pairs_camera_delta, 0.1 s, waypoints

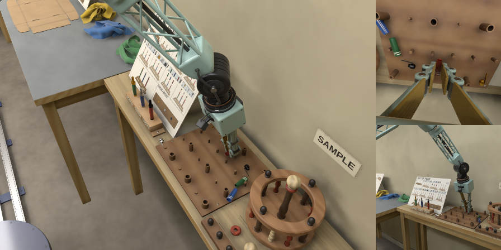R 143 77 1100, 24 60 77, -46 -63 63, 15. Camera 869, 0 -71 -71

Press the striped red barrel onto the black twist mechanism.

position x=-2 y=-19 z=-19 rotation rx=+0.2 ry=-0.2 rz=+0.2 grip=-15
